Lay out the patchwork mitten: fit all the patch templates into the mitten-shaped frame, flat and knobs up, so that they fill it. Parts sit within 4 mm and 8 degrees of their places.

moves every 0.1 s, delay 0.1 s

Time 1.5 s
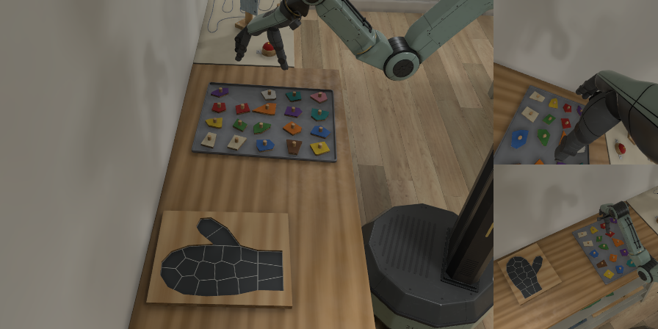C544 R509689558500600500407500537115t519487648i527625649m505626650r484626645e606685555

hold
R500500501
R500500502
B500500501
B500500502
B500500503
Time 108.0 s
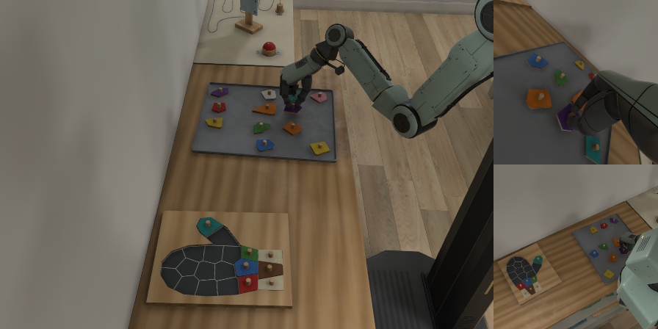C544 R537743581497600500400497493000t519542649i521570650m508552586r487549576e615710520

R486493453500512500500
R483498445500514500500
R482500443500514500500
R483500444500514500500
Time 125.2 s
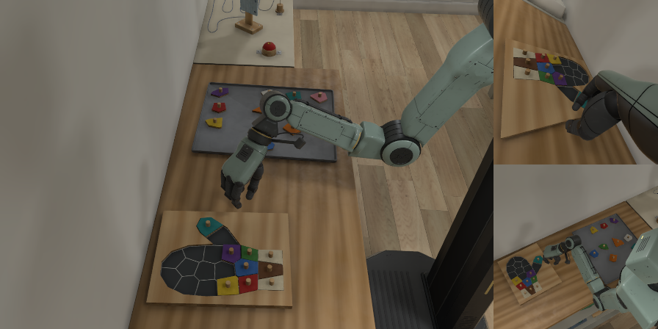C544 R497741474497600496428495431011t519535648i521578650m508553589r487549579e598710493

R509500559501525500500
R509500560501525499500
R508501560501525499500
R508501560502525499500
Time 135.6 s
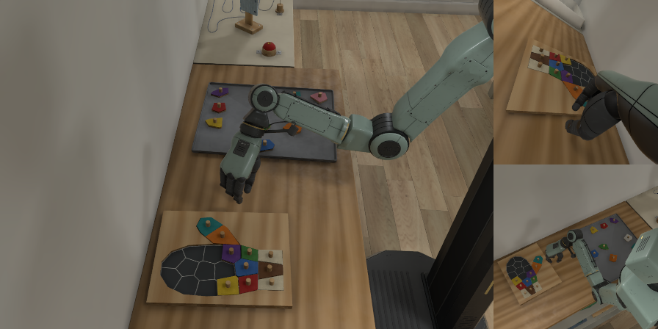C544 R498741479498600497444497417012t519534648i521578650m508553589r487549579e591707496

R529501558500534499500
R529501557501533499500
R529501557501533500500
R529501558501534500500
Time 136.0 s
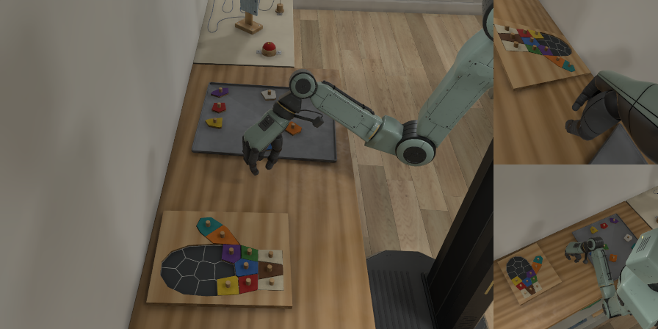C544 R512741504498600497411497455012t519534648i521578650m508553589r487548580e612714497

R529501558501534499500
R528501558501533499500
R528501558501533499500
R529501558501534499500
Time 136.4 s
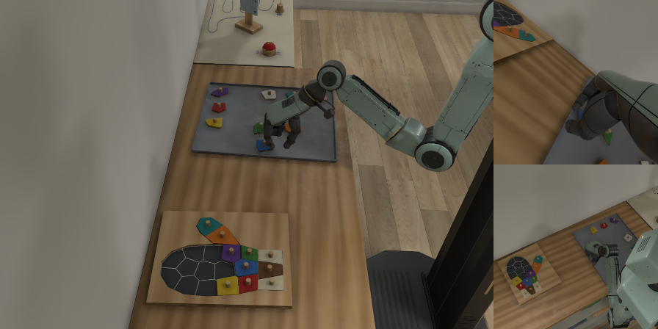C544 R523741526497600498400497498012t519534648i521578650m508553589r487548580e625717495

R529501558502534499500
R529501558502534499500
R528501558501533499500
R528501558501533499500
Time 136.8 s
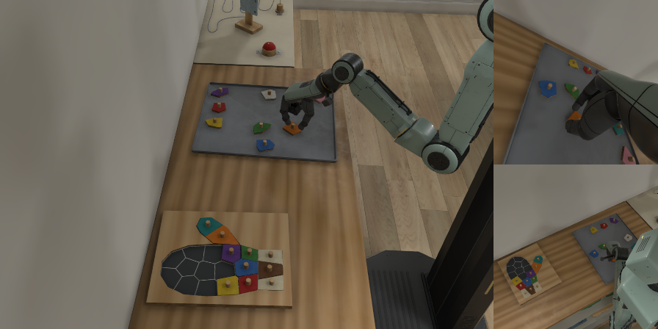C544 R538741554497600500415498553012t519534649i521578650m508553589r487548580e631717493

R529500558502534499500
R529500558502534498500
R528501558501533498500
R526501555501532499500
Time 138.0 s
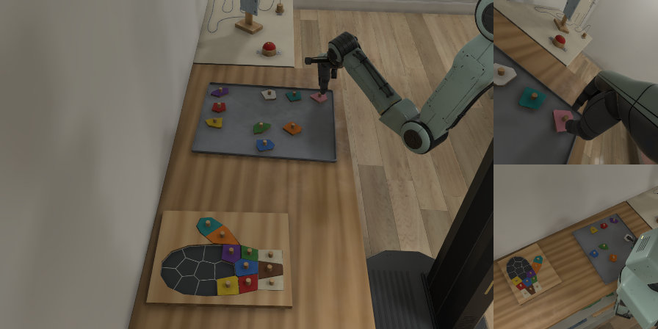C544 R564743604500600502500498600012t519534648i521578650m508553589r487548580e620714509

hold
hold
R498506499t500503500i500496500
R497511499t500506500i501494500
R498512500t500509500i501494500
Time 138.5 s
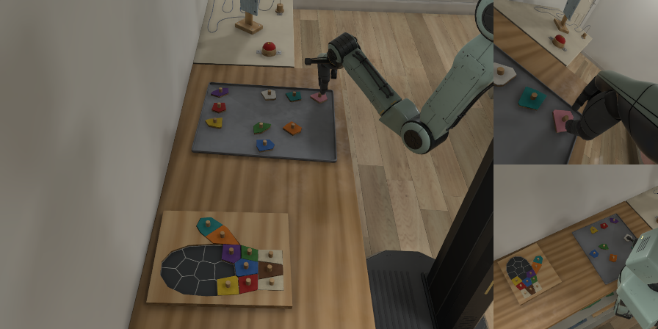C544 R564744604500600502500498600011t520535648i521577650m508553589r487548580e620714509

R499512500t500504500i501494500
R500509500t500504500
R500506500t500501500i500497499r500500499
Rm500500498r500501498
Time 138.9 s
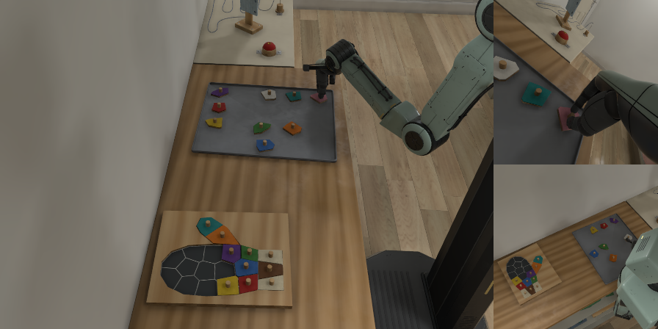C544 R563749604500600502500498600001t520541649i522570651m508553589r487548580e621714508

Rt500503499i500497499m500500497r500501497
R500501500
Rr500500498
Rm500499499
hold
R500500500500500499500
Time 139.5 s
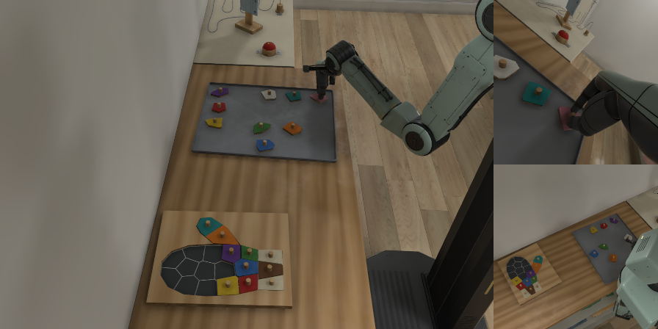C544 R564750604500600502500498600000t519542648i521570650m508553586r487549576e621714508

R500496500
R500491499
R498485497
R496483492500499500500
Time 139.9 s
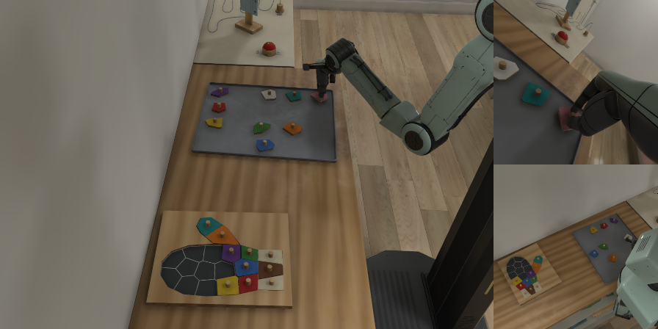C544 R564747604501600502500498600000t519542648i521570650m508552586r487549576e620714508

R491484480500496500500
R486488466500494500500
R481493455500492500500
R478498447500491500500
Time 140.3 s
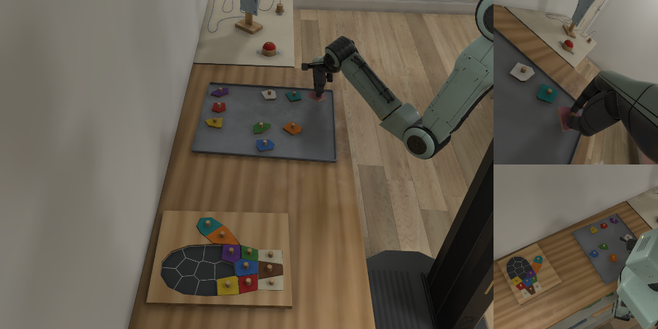C544 R558741593500600503493497600000t519542648i521570650m508552586r487549576e621715505

R476500444499490500500
R476501443499489500500
R476501443499490500500
R476502442499490500500
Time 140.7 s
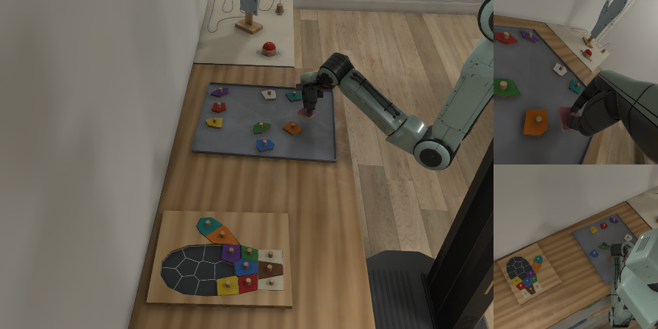C544 R548741568500600504478496598000t519542648i521570650m508552586r487549576e626716496

R476501442499490500500
R476501443498489500500
R475501443498489500500
R475501443499490500500
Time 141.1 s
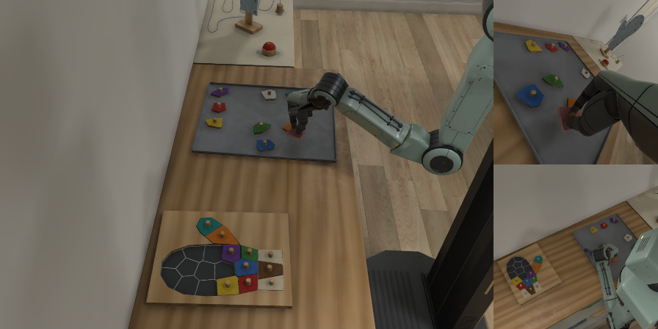C544 R537741543500600503463497593000t519542648i521570650m508552586r487549576e628717492

R475501443499490500500
R476501443498490500500
R476500442498489501500
R476501442498489500500
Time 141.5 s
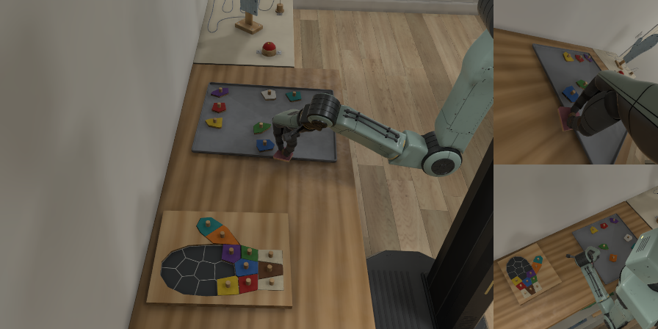C544 R525741518500600503450497586000t519542648i521570650m508552586r487549576e625717490

R475500443499490500500
R475500443499490500500
R475501442499489500500
R475501442498489500500
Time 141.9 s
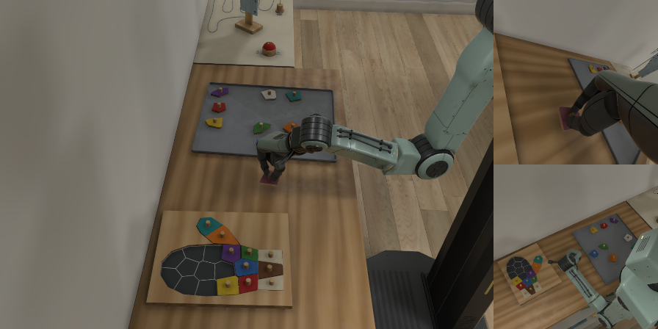C544 R514741493499600503437497577000t519542648i521570650m508552586r487549576e617716487

R475500443498490500500
R475500443499490500500
R475500442499490500500
R475500442499490501500
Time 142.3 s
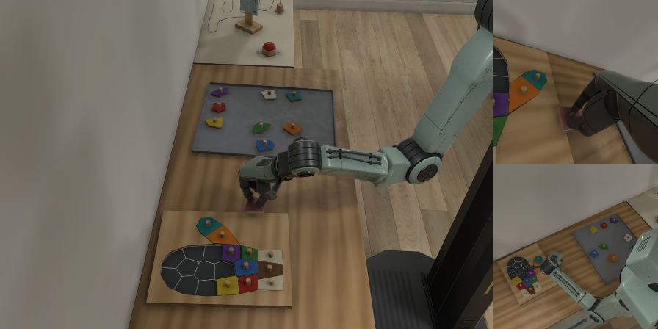C544 R503742468499600503426498567000t519542648i521570650m508552586r487549576e607713479

R475500443499489501500
R476500443499489500500
R477501446499490500500
R479502450499491501500
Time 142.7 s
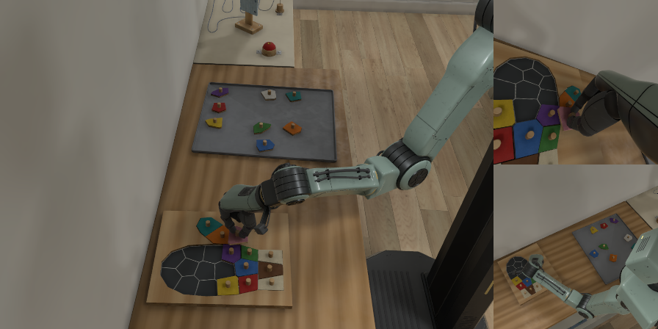C544 R492742443499600503416498555000t519542648i521570650m508552586r487549576e595707469

R482505459499493501500
R486507469499494501500
R491507481
R496507490498498500500
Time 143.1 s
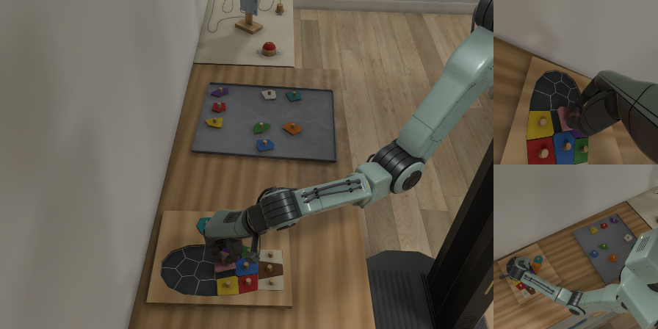C544 R485745427499600503411498546000t519542648i521570650m508552586r487549576e588700460

R498506496
R499505500
R500503501500500501500
hold
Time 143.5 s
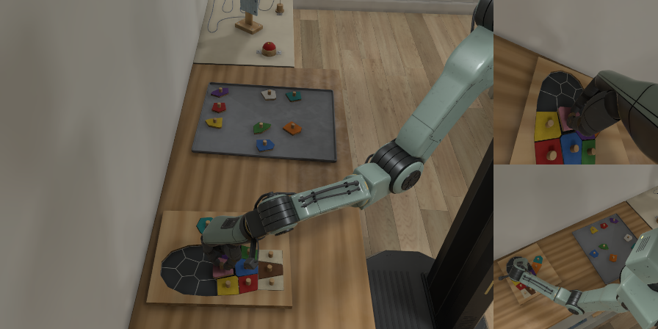C544 R484747425499600501411498545000t519542648i521570650m508552586r487549576e587700459

hold
hold
hold
R500500500500501500500
R500501500500502501500
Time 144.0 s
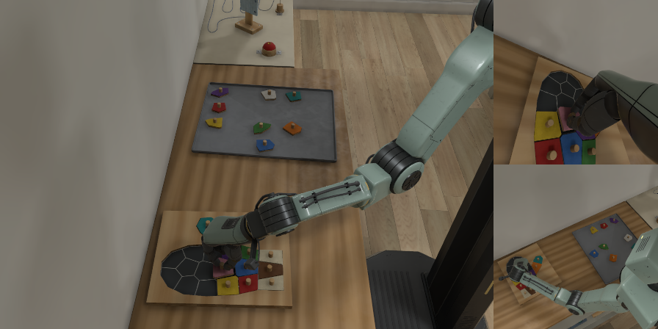C544 R484747425498600501411498545000t519542648i521570650m508552586r487549576e587700460

R500502499
R500502500
R500502500
R502502500
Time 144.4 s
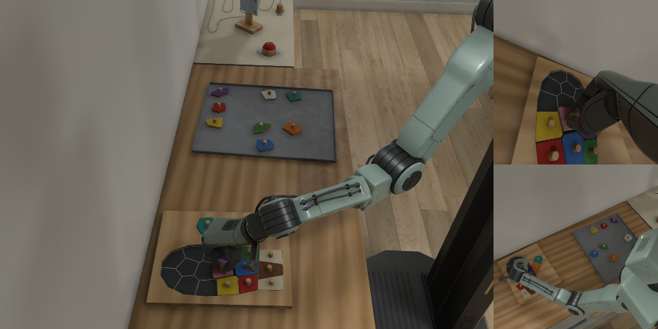C544 R484748425497600501412497546000t519542648i521570650m508552586r487549576e587700459

R503502500
R503501500i500498500
R502501500t500501500i500499500
R501501500t500499500i500500499
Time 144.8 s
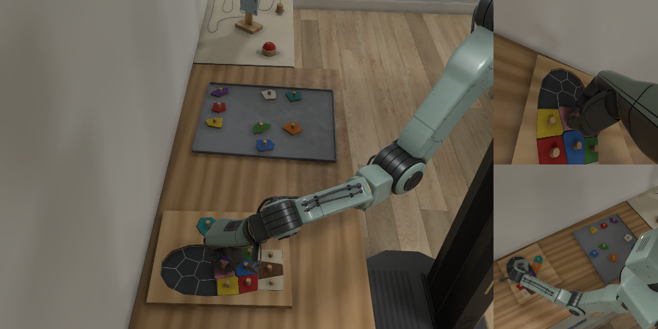C544 R485749425497600502412497546000t519542648i521570651m508552586r487549576e588700460

Ri500501500
Rt500499500
Rt500499500i500502500
Rt500497500i499503500
Rt500496500
Rt500498500
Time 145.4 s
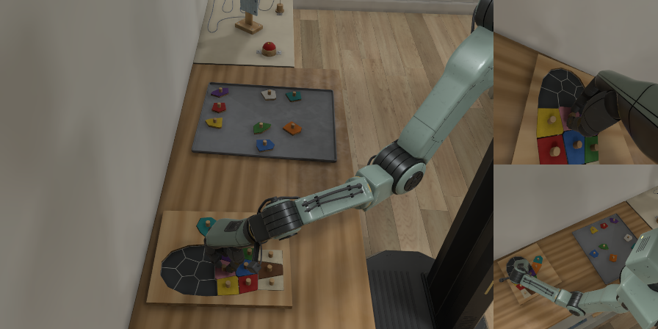C544 R485749425497600502411497546003t519540649i521572650m508552586r487549576e588701460

R500499500i500501500
R501496500t500496500i499504500m500500501r500500501
R501492501t500497500m500500502r500500502
R501488504m500500503r500500503
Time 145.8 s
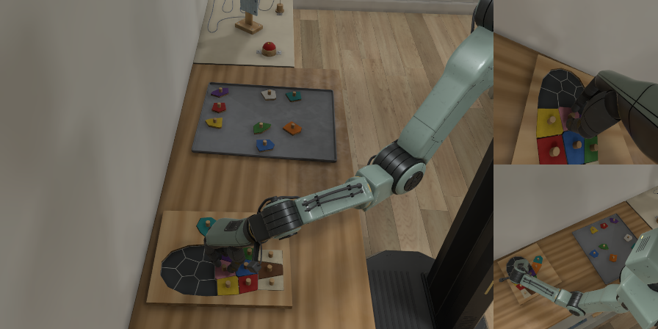C544 R485748425497600501411497546007t519537649i521574651m508552586r487549576e588701460

R503485509
R508486521
R513490535m500500501
R517494548
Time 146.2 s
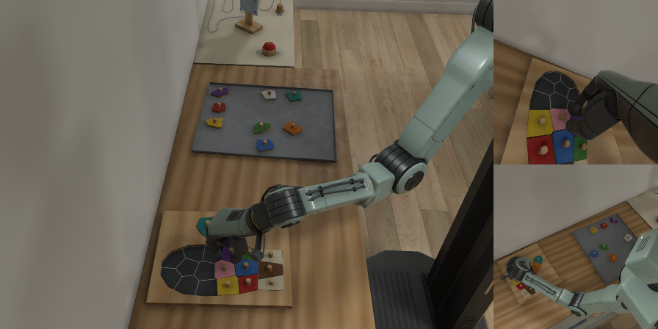C544 R487742429497600501411497546011t519535649i520577651m508552589r487549579e590703462

R519498557
R521501561500499499500
R522501561
R521501561
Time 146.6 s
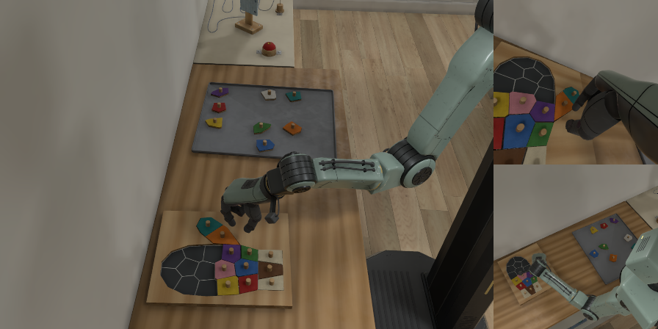C544 R496741453497600501411497546011t519535649i520577651m508552589r487549579e602710475

R521501561
R521501561
R521500560
R522500560
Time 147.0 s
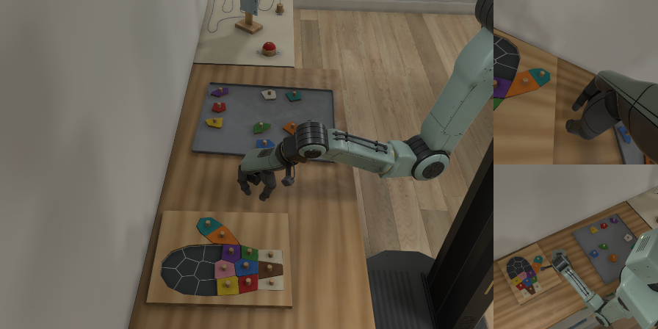C544 R506741480497600500411497545011t519535649i520577651m508552589r487549579e615715486

R521501560501499500500
R521501560
R521500560
R521500559
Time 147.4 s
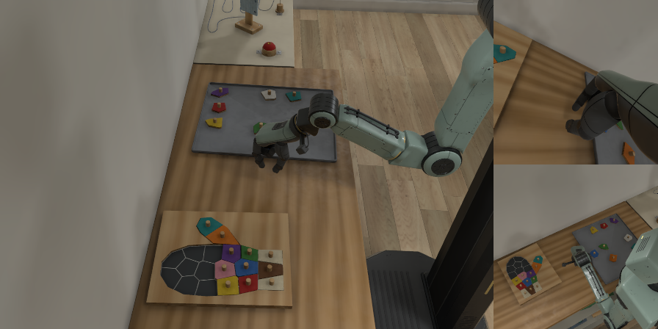C544 R515741503497600500410498544011t519535649i520577651m508552589r487549579e626717490

R520501558
R520501558
R520500557501500499500
R520500555
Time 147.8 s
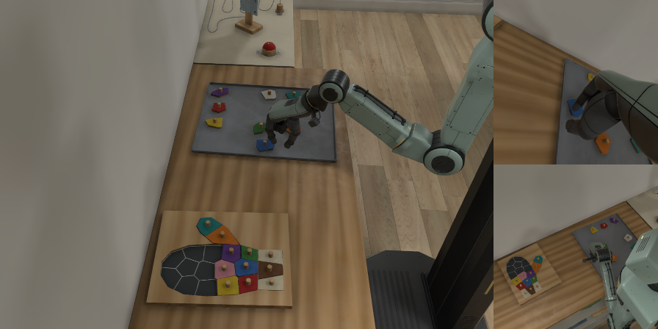C544 R526741533497600500410497544011t519535649i520577651m508552589r487549579e630717492

R519501553
R515502544
R512503534501500500500
R508504522
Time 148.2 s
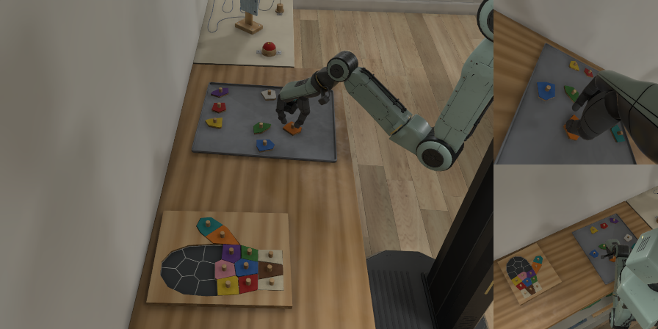C544 R534741555498600500410498544011t519535649i520577651m508552589r487549579e627717496

R504503512
R501503505
R500502501
R500501500
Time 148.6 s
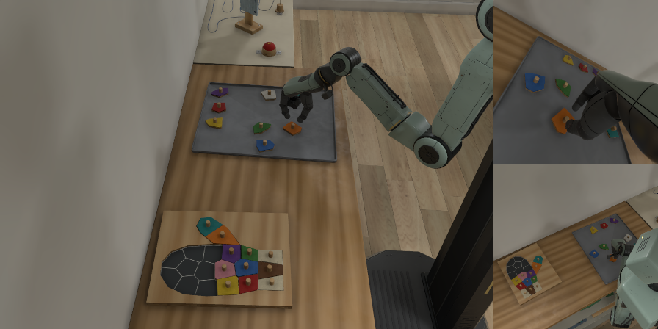C544 R537743562498600501410497544011t519535649i520577651m508552589r487549579e627716498

hold
hold
R500505499t501501500i501497499
R500510499t501504500i501493499
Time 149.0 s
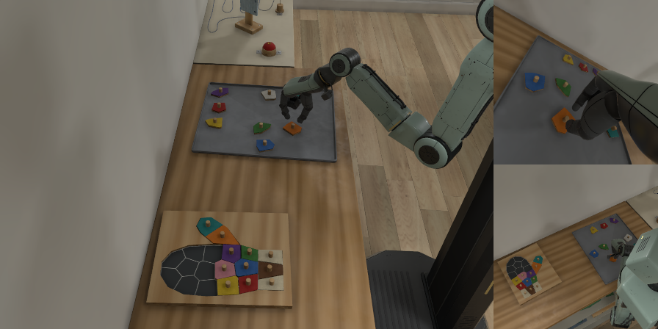C544 R537744562498600501410497544011t519535649i520577651m508552589r487549579e627716498

R500513500t501505500i501494500
R500513500t500504500i500496500
R500509500t500504500i500496500
R500505500t499504500
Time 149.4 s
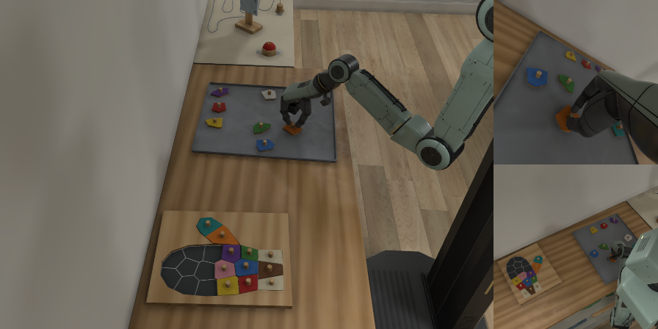C544 R537749562498600501410498544003t520539649i521571650m508552589r487549579e628717497

R500503500t500504500
Rt500501499m500500499
Rm500500498r500500498
Ri500498499m500500497
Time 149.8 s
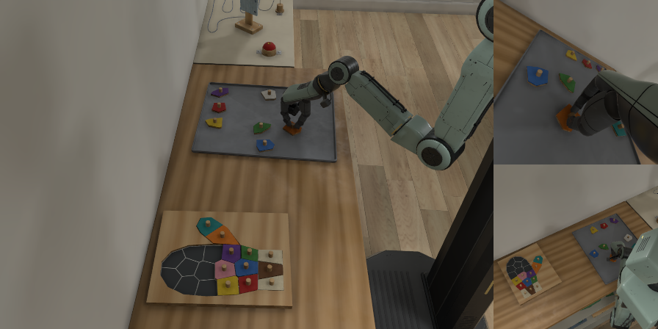C544 R537750562498600501410497544001t519541649i521570650m508552589r487549579e628717496

Rt501502500i501497499r500500497
Rm500500498
hold
R500496499
R500491499
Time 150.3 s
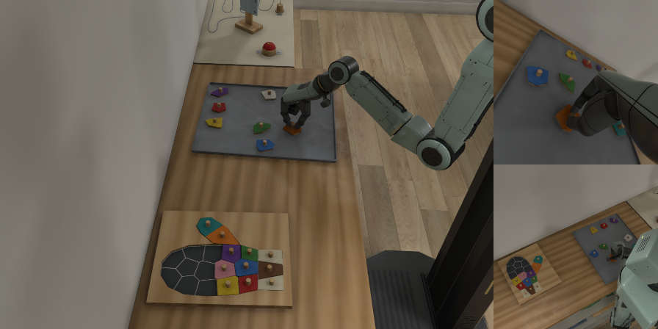C544 R537750562498600501410497544000t520541649i522569650m508552586r487549576e628717496

R498486497
R496482492500501500500
R491483481500504500500
R486487469500506500500
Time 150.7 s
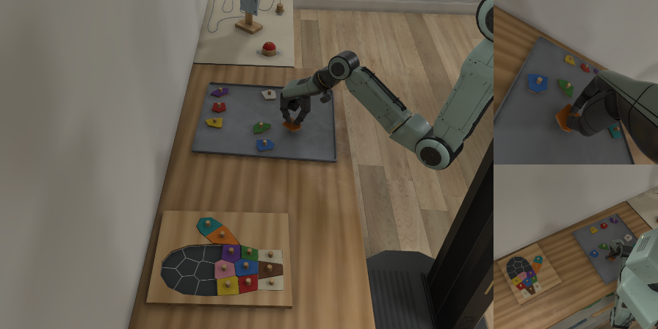C544 R535743559498600501411497545001t520541649i522569650m508552586r487549576e627717497

R482493459500508500500
R479498453499509500500
R478500451499509500500
R478500452500508500500
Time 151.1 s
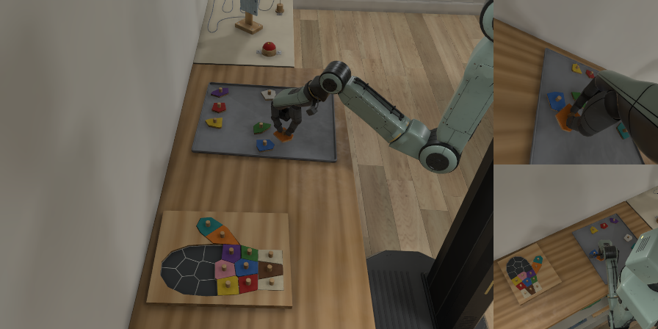C544 R527741540498600501417497556001t520541649i522569650m508552586r487549576e628717493

R478500452500508500500
R477500451499509500500
R477500449499509500500
R476500447499509500500
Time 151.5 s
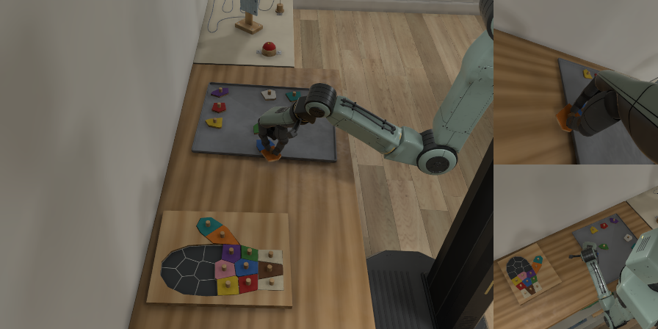C544 R516741519498600502426497567001t520541649i522569650m508552586r487549576e623716492

R475500446499510500500
R475500445499510500500
R475500445499510500500
R475499445499510500500
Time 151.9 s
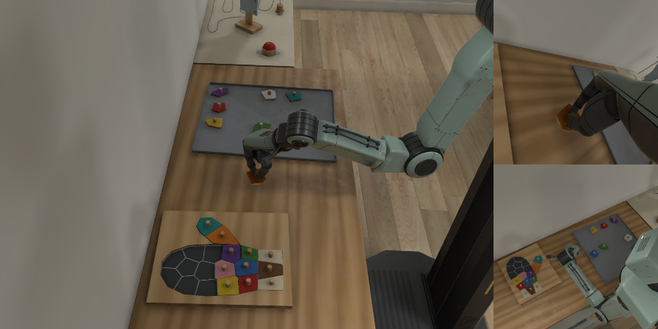C544 R505741495498600502437497578001t520541649i522569650m508552586r487549576e610714486

R475499445500510500500
R475500445500510499500
R476500447499509499500
R477499450499509500500
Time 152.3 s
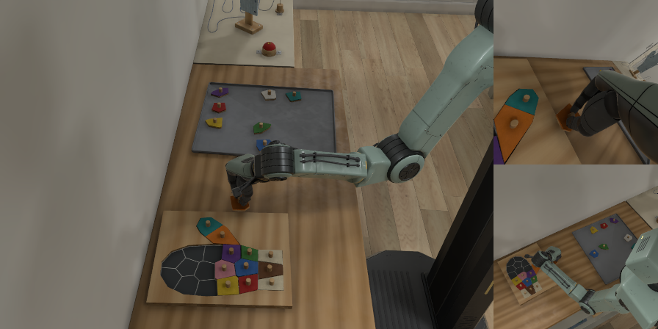C544 R493741470499600503451497587001t520541649i522569650m508552586r487549576e593707475

R478499453499509501500
R481499458499507500500
R484500462499506500500
R485502467499506500500
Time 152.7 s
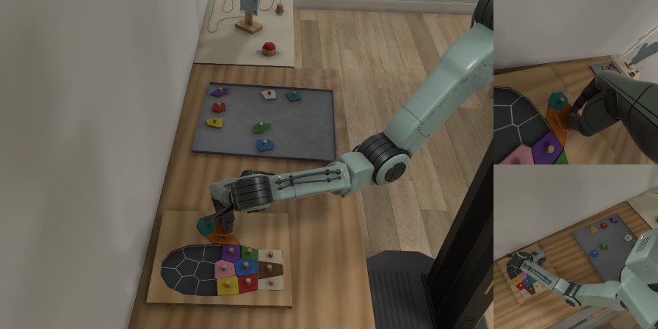C544 R484741451500600503462497593001t520541649i522569650m508552586r487549576e578695462

R487504472499505500500
R489506477499504500500
R492507484500503501500
R496507491
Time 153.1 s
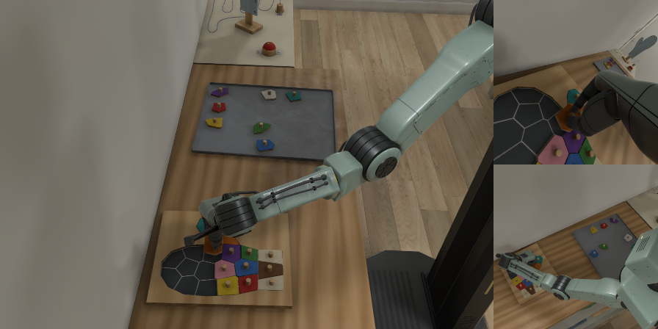C544 R478743439500600502470498595001t520541649i522569650m508552586r487549576e568682452

R499506496
R500503499499500500500
R500502500
hold
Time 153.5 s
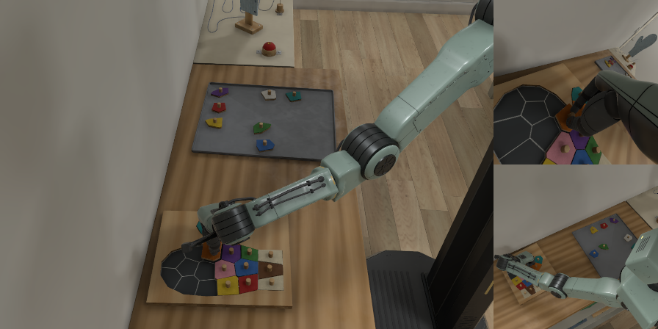C544 R478745437499600502470498595001t520541649i522569650m508552586r487549576e565678450

hold
hold
R500501501
R500503502500499499500
R500505502
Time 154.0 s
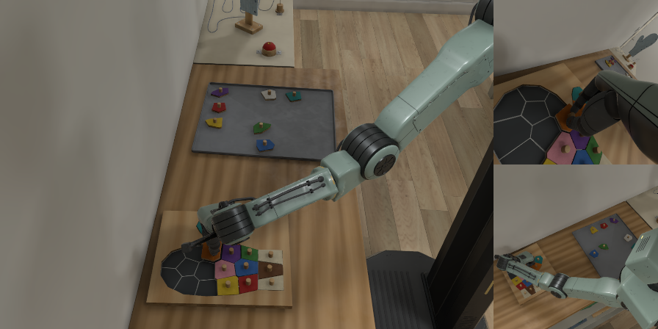C544 R478746437499600502470498595001t520541649i522569650m508552586r487549576e565678450

R500505501
R501504500
R501503500
R502502501
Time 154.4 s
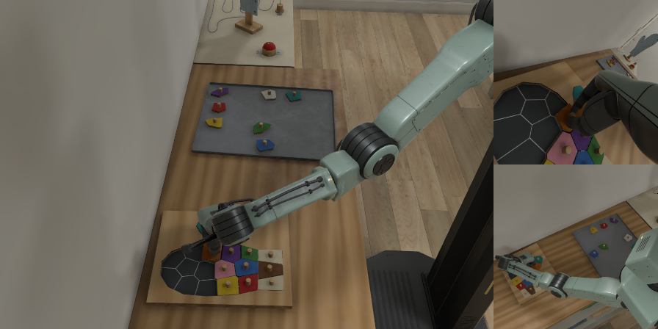C544 R478748438500600502470498595001t520541649i522569650m508552586r487549576e565678450

R502501501i500498500
R501501501t500501500i500499500
R500501500t500499500i500501500
hold
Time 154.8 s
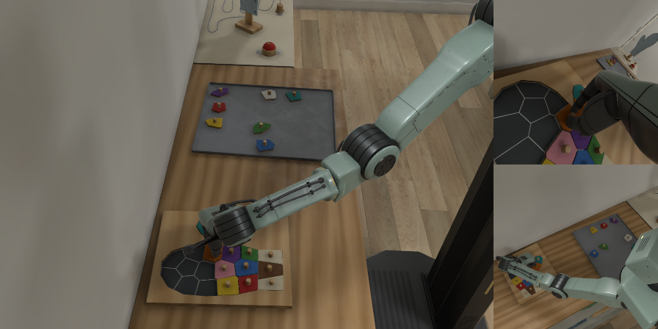C544 R478749438500600502469498595001t520541649i522569651m508552586r487549576e566679451

R500500500t500499500i500501500
Rt500498500i500501500
Rt500497500i500503500
Rt500496500
hold
R500499500
